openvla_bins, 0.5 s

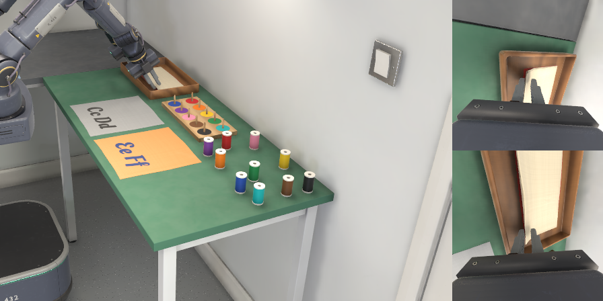R -262 -247 2081, 39 67 64, 79 -60 15, 13. L -357 -338 2231, 39 67 64, 79 -60 15, 13. Base. Camera 1617, 6 -87 -48

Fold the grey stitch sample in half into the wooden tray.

120 124 121 128 128 128 30 120 124 122 128 128 128 30 128 128 128
